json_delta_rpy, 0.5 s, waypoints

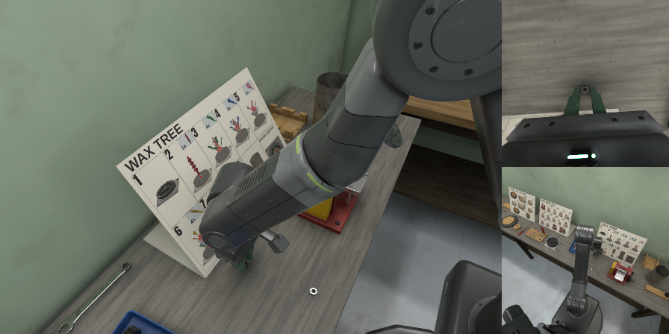R 545 93 26, 0 0 -100, -1 100 0, 20. Camera 327 355 626, 42 -59 -69, -84 -54 -5

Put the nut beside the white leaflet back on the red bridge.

{"arm": {"position": {"x": -0.5, "y": -1.0, "z": -12.4}, "rotation": {"roll": 0.4, "pitch": 0.3, "yaw": 0.0}}}
